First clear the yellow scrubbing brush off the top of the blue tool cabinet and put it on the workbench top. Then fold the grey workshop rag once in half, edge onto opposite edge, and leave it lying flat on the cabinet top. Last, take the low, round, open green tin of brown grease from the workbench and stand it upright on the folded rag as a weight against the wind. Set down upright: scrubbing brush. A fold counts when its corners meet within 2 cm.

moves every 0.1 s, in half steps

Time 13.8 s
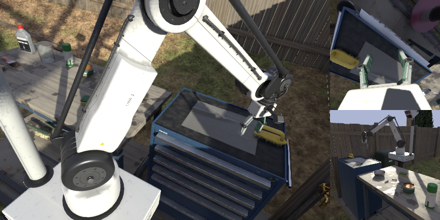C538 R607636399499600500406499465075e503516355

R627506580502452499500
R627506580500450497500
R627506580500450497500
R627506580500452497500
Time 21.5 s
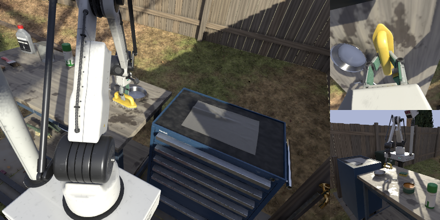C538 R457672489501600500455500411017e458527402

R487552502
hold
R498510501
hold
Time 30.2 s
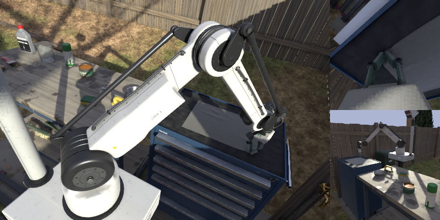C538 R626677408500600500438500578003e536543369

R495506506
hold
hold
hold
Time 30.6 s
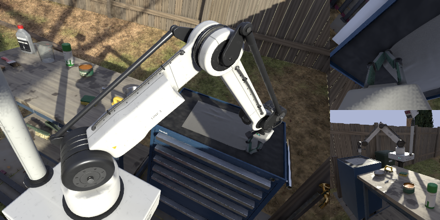C538 R626677408500600500438500578003e536543369

hold
R496474515
R492442529
R482408543
R472390546
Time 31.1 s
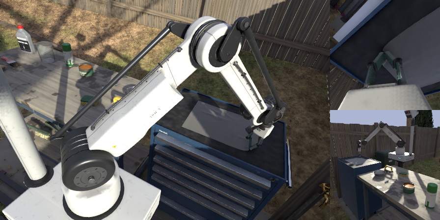C538 R625671412500600500438500578003e532540369

R461384551
R449386553
R438390554
R426398555
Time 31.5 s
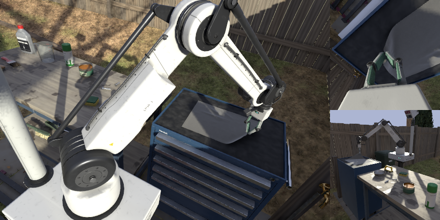C538 R618653420500600500438500578003e522531369

R416408555
R405420556
R395436556
R387452556
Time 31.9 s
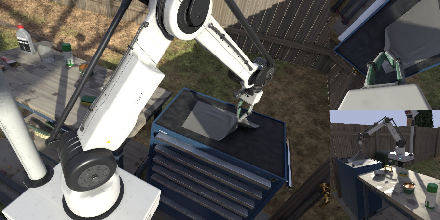C538 R604639429500600500438500578003e509522368

R383470554500496500500
R385488550501488502500
R392506543501474502500
R402520536501462502500
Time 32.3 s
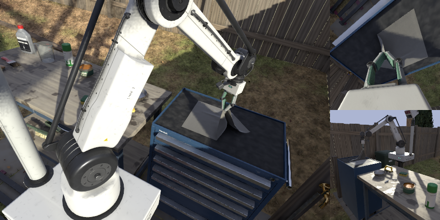C538 R586636437500600500433500575003e499517367

R408532531500454500500
R414540529498450501500
R418550527498448501500
R422560523500446503500
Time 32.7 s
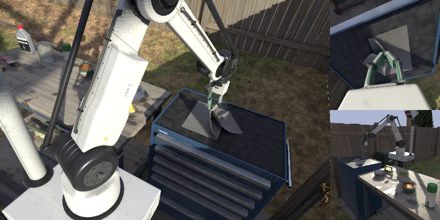C538 R572642442500600500417500555003e494516369

R424568519501446502500
R429574515501446502500
R432582513500448500500
R438586511500448500500
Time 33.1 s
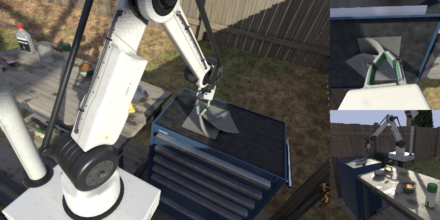C538 R560653444500600500404500528003e494517373

R446590508500450500500
R452588503500454500500
R461580501500466500500
R470568500
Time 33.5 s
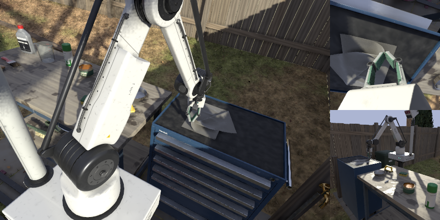C538 R552667445501600500400501503003e496521380

R482544499
hold
hold
hold
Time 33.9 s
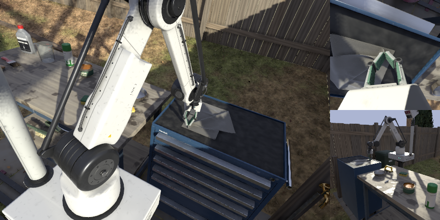C538 R550672445501600500400501500003e498523383

R500502500
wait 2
R497504502
R495508504500500500519
R496508505
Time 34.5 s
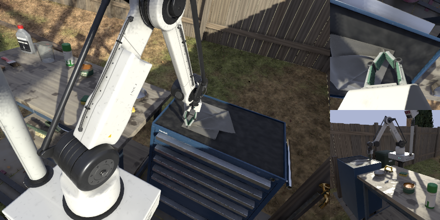C538 R550673445500600500400500500003e498524384

hold
hold
hold
hold
R500496500
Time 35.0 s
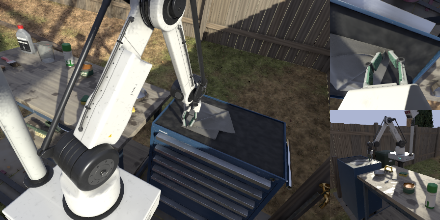C538 R549674446500600500400500500022e498524384

R509470498
R522444499500502500500
R540438497500516500500
R560450497500530500500
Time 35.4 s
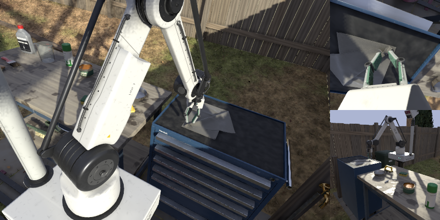C538 R553666446500600500400500504022e497522381

R573470498500542500500
R582484496500548500500
R583492498500550500500
R585498497500550500500
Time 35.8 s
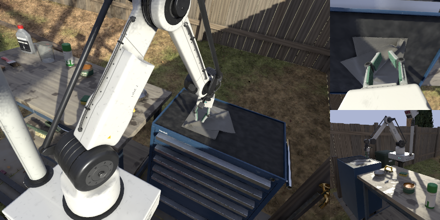C538 R566663445500600500404500529022e501523379

R586502498500550500500
R585504497500550500500
R585504497500550500500
R585506497500550500497
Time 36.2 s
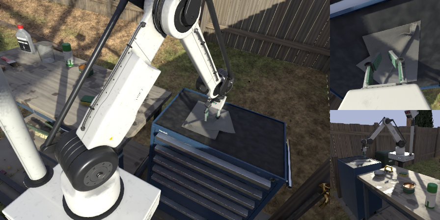C538 R579664445499600500416499554022e507527380

R585506497500550500500
R585506497500552500500
R585506497499552498500
R585504497499552498500
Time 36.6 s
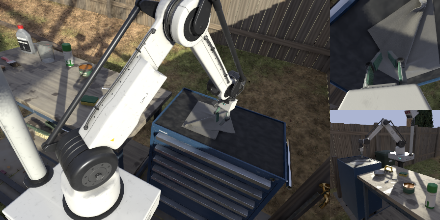C538 R592665444499600500434500575019e514531381

R585506497499550498500
R585508497502550499500
R582514496502548499500
R576520498502544499500
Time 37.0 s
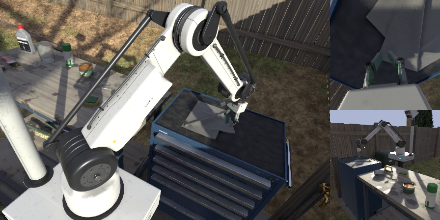C538 R605666444499600500457500590019e521537382

R570526497500530500500
R562530499
R543524498
hold
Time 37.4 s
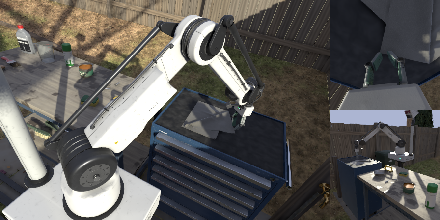C538 R614670444499600500466500594019e528543383

hold
hold
hold
R500502500
R500512500499498498500
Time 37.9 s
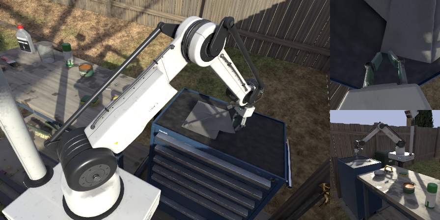C538 R615671444499600500466500594019e529544384

R503524500499496498500
R503534500499494498500
R502536499500494500500
R502530499
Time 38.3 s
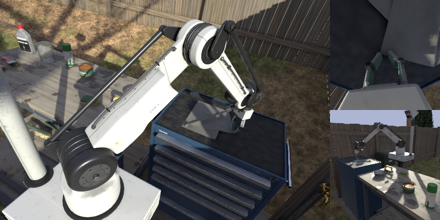C538 R615676444500600500463500593019e530546385

R500522500
R500514500
R500510500
R500508500
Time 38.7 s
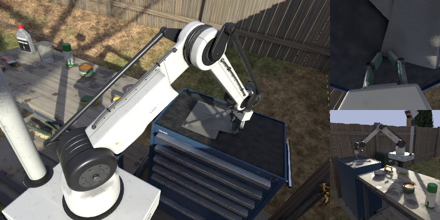C538 R615677444500600500463500593018e531548385

R500506500500500500493
R500506503
R498506504500500500491
R498506507
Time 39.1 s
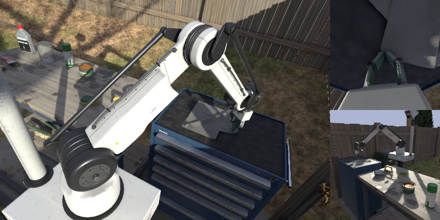C538 R615677444500600500462500593008e531548385

R498504507500500500497
R497506510
R497506510
R497506510
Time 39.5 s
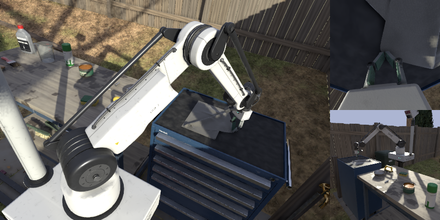C538 R615677445500600500462500593004e531548386

R497506510
hold
hold
hold
hold
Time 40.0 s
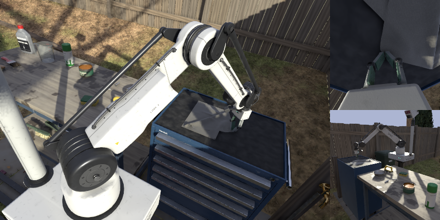C538 R615677446500600500462500593004e530548386

R483480508
R466454515
R447432529
R434420542500498500500
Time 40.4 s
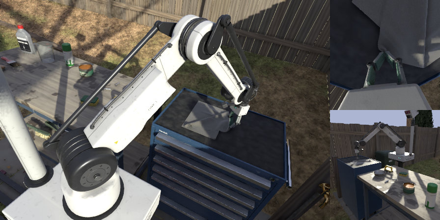C538 R609670448500600500462500593003e527544386

R428422554500494500500
R425428566500490500500
R425438576500486500500
R426450588500484500500
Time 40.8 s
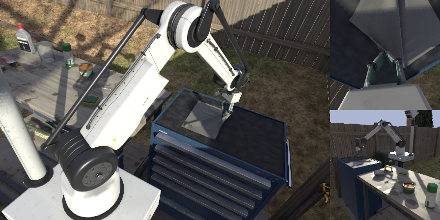C538 R598659459500600500458500591003e518537387

R429462595500484500500
R432474600500484500500
R437486607500484500500
R442500610501484502500
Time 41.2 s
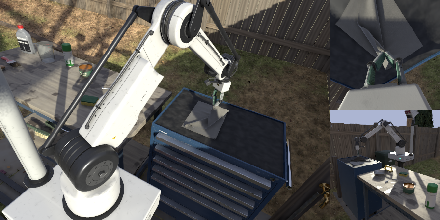C538 R587655475500600499450501586003e512536392

R449514613501484502500
R455526611501484502500
R464542612500484500500
R471552609502484499500
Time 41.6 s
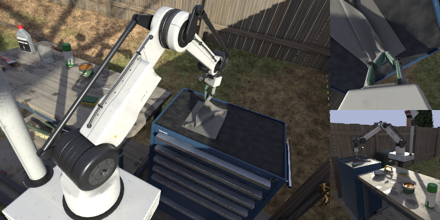C538 R580660492500600499442501582003e511543401

R484562599502486499500
R492566586502488499500
R500562567
R503552550
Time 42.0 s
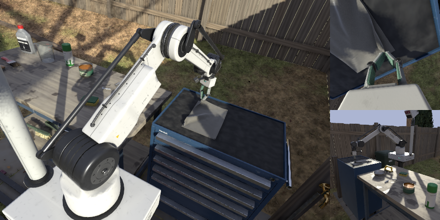C538 R579669506500600500437501578003e512555411

R504536529501498502500
hold
hold
hold
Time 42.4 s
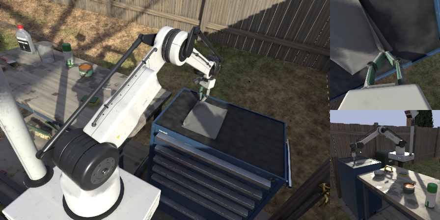C538 R579673508500600500437500578003e514560414

hold
R497502500
R495504496500500500519
R495504496
R496504498
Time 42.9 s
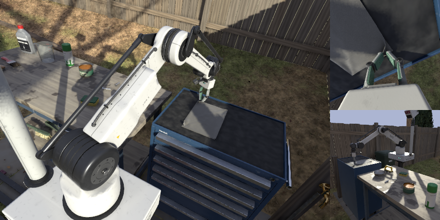C538 R579673508500600500437500578016e514560414

hold
hold
R498506504
R494510509
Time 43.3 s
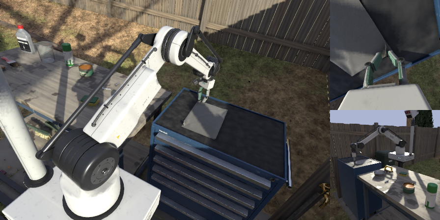C538 R579674508500600500437500578022e513560414

R484512519
R476508528
R471506534
R470506537
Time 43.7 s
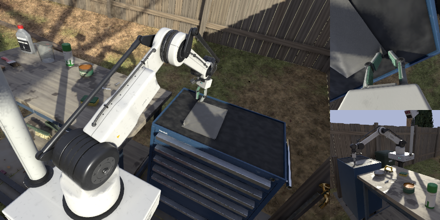C538 R575675512500600500437500578022e512562416

R479510528
R488514517
hold
R498504501
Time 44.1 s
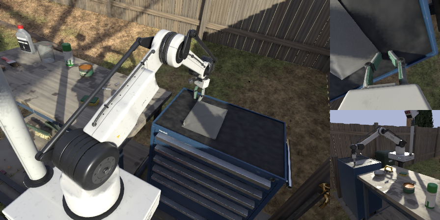C538 R573677515500600500437500578022e511564418

R499480498
R497458492500500500497
R488446464500506500500
R479450431500514500492
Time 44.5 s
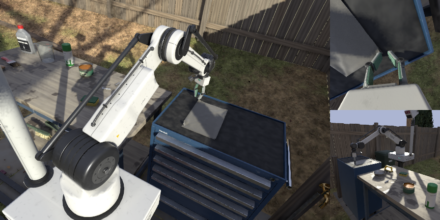C538 R572671512500600500438500579017e510560416

R472466402500520500500
R466482383500524500495
R461494374500526500500
R460500370500526500500
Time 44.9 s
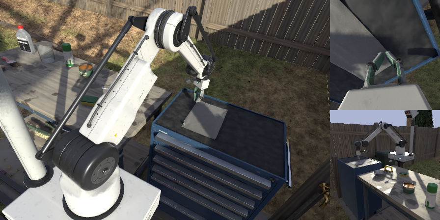C538 R567668495500600501449500586007e507545407

R459502368498526501500
R459502368498526501500
R459502368498528501500
R460502370498528501503
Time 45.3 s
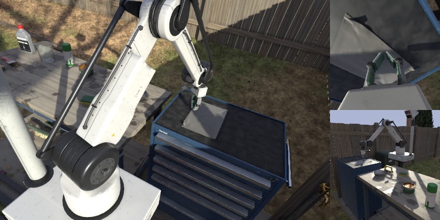C538 R561668474500600501462499592007e503534396

R462508371498524501503
R462514376498518501503
R468526389498512501497
R471532407
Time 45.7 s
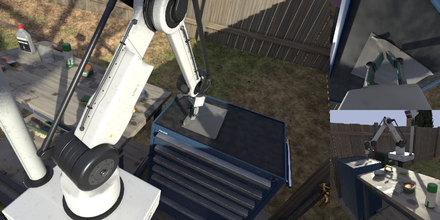C538 R555671455500600501471499596006e500527387

R476532438
R478526464
R470518480
R459510485
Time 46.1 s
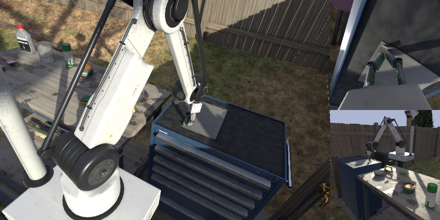C538 R551675449500600501472499596005e500526386

R451506484
R448506484
R462510489
R478514494
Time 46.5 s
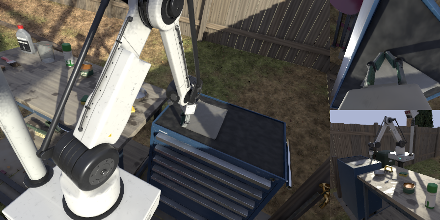C538 R544676446500600500472500596005e497524386

R492512499
R498502501500500500516
R500466507
R502432519500500500540
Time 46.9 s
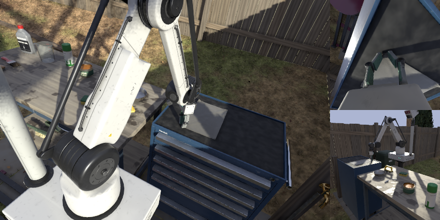C538 R543675447500600500472500596026e497524386

R506410545500500500540
R509406573500500500540
R515416601500500500540
R518426614500500500540
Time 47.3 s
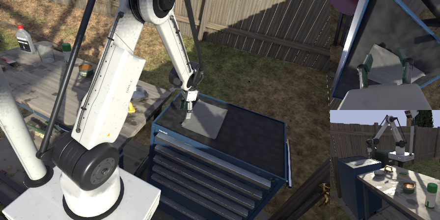C538 R545661458500600500472500596083e492520382

R517436617500500500540
R516446605502500499536
R512462576
hold
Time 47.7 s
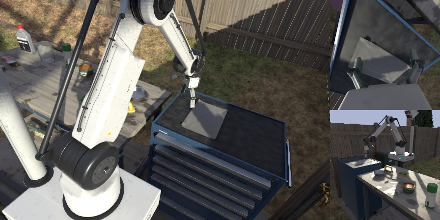C538 R547653473500600500472500596126e491523387

R502492516
hold
hold
hold
hold
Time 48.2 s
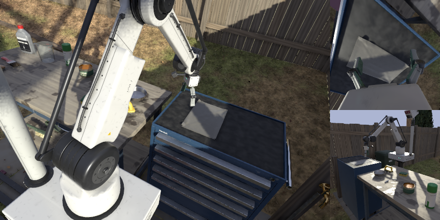C538 R547652475500600500472500596126e491523387

B500505500
B500514500
B500525500
B500535500
